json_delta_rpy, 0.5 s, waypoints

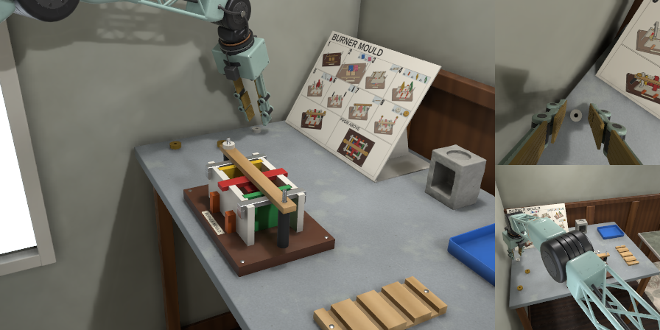R 1168 486 54, 34 20 -92, 51 -86 0, 46. Base. Camera 580 -729 571, 37 81 -45, 91 -41 0

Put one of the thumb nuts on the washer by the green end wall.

{"arm": {"position": {"x": 0.6, "y": 0.9, "z": -22.6}, "rotation": {"roll": 0.3, "pitch": -0.3, "yaw": 0.0}}}
